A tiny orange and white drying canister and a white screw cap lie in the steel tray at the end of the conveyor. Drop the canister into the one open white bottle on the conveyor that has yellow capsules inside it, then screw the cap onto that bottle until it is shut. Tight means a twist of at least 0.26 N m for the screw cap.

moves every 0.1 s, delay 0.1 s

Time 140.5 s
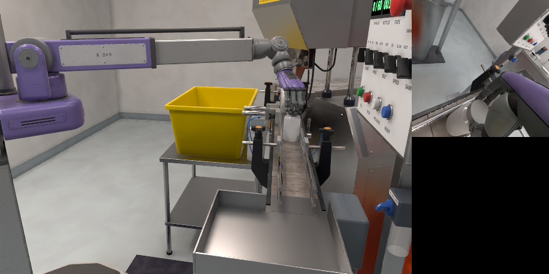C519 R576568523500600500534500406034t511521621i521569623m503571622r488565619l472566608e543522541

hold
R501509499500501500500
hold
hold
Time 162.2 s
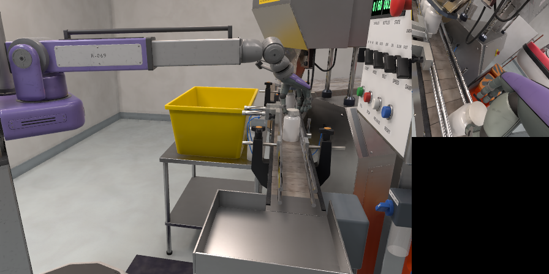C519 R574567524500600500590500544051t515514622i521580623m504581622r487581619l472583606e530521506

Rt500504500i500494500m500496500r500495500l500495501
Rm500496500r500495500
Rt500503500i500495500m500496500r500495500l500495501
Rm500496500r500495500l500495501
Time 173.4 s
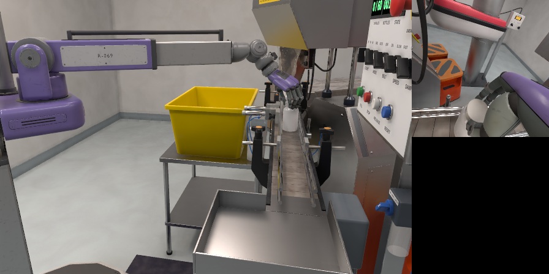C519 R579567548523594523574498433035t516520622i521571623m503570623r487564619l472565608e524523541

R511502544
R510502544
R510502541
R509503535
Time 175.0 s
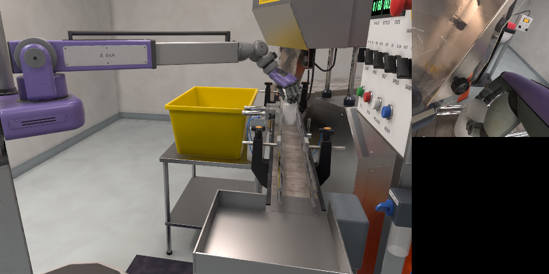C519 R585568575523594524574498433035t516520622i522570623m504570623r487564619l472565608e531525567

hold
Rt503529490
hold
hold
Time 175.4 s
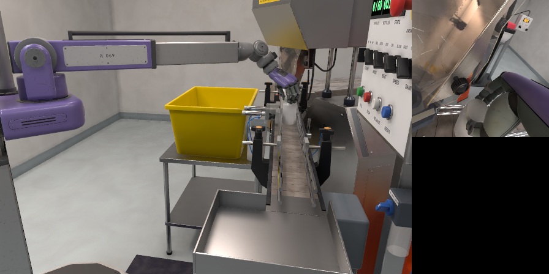C519 R585568575523594524574498433035t516520622i522570623m504570623r487564619l472565608e531525567

hold
hold
hold
hold
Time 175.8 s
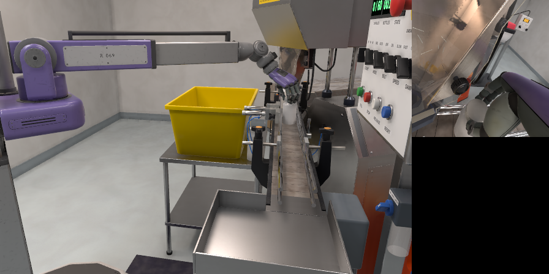C519 R585568575523594524574498433035t516520622i522571623m504570623r487564619l472565608e531525567

hold
hold
hold
Rt502517496i499490498m500493498
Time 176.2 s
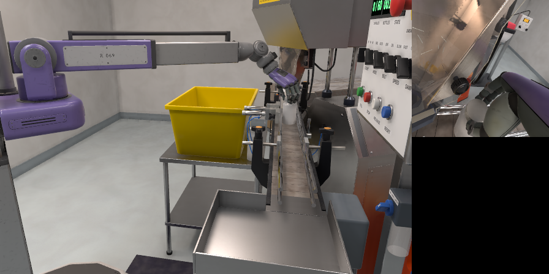C519 R585568575523594524574498433035t516520622i522571623m504570623r487564619l472565608e531525567

Rt500502500i500499500m500499500
Rt500499500i500501500m500501500r500501500l500501500
hold
Rt500500499i500501500m500501500r500502500l500502500
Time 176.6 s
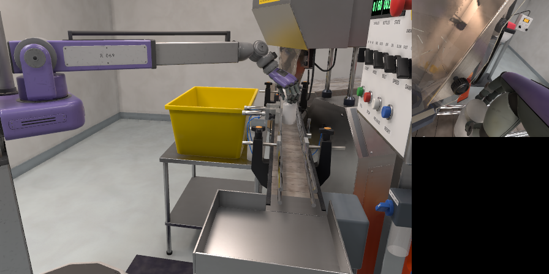C519 R585568575523594524574498433039t516518622i522572623m504571624r487565619l472566608e531525567

Ri500501500m500501500r500502500l500502500
Rt500496500i500504500m500505500r500505500l500505500
Rt499494500i499509500m500510499r500511500l500510500
Rt499493500i499510500m500511499r500515500l500514499
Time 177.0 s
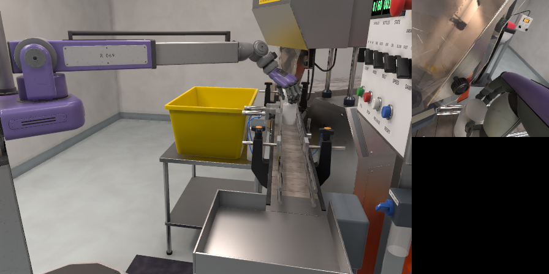C519 R585568575523594524574498433047t516514622i522577623m504576623r487570619l472572608e531525567

Rt499493500i499510500m500510500r500516500l501513498
Rt499496500i500505500m500506500l500510498
Rl500506498
hold
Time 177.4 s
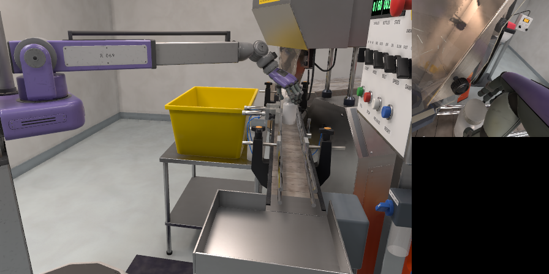C519 R585568575523594524574498433062t515509622i521586623m504586623r487586619l473585606e531525567

hold
Rt500501500
hold
R498498498500499498500
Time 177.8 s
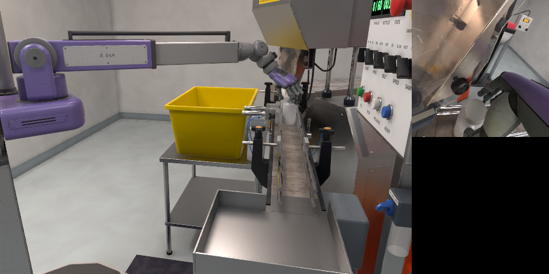C519 R585568575523594524574498433062t515509622i521586623m504586623r487586619l472587605e531525567

R491490495500497495500
R484483488501497495500
R478480479501500498500
R478477470500503504500
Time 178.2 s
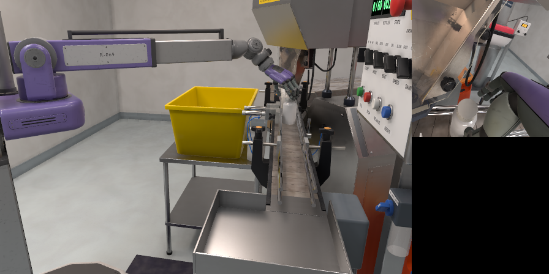C519 R580563572528593525576495435062t515510622i521586623m504586623r487586619l473587605e525522564

R482472463499506509500
R483470461499506510500
R478476462499502504500
R476484468500498498500
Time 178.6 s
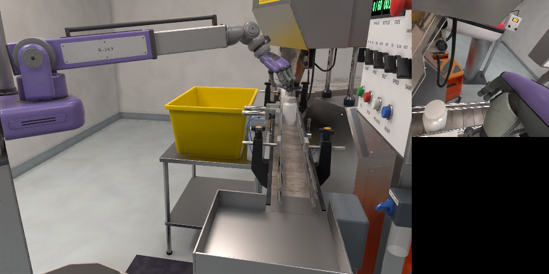C519 R571551557520595523572501430062t515510622i521586623m504586623r487586619l473587605e520510554

R480491476500497497500
R488496485500498498500
hold
hold
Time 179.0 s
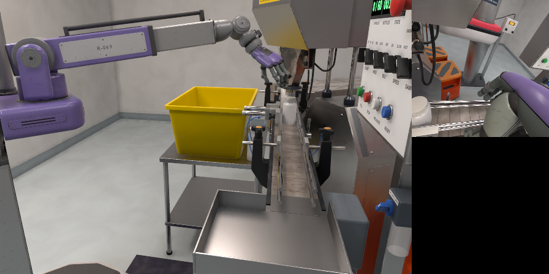C519 R563547548524594524574498433062t515510622i521586623m504586623r487586619l473587605e510506544

R502502500
hold
hold
hold
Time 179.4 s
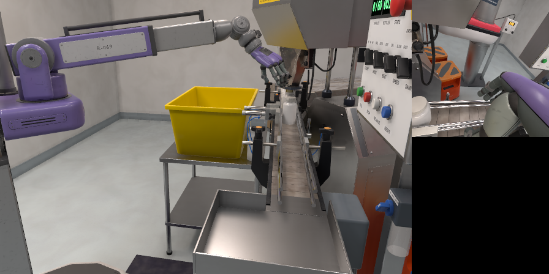C519 R563547548524594523574498433062t515510622i521586623m504586623r487586619l473587605e509506543

hold
hold
hold
hold
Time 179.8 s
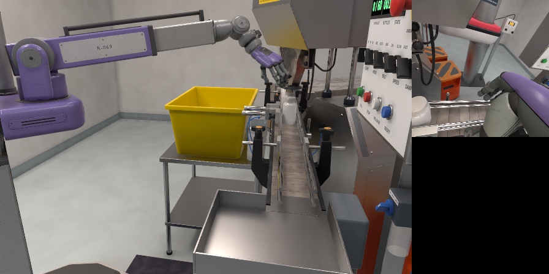C519 R563547548524594523574498433062t515510622i521586623m504586623r487586619l473587605e509506543

done
